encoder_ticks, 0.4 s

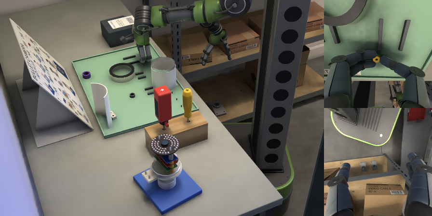R joints 20 -11 38 -22 -58 -30, 116 -246 655, 6 15 -99, 91 40 12, 126, tips 0 -75 146, 12 74 147, -12 74 147. L joints -13 -3 81 39 -61 108, 441 74 875, -1 0 -100, 32 -95 0, 6, tips 0 12 129, 12 -11 130, -12 -11 130. Torso joints 839. Base. Camera 298 1639 1902, 4 -77 -63, -100 -1 -4
2275,1928,2478,1800,1387,1708,126,0,-75,146,12,74,147,-12,74,147,1898,2016,2973,2487,1355,3280,6,0,12,129,12,-11,130,-12,-11,130,839,0,0,2048

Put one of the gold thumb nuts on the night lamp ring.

2275,1928,2478,1800,1387,1708,126,0,-75,146,12,74,147,-12,74,147,1963,1967,3114,2449,1302,3373,4,0,11,129,12,-10,130,-12,-10,130,839,0,0,2048
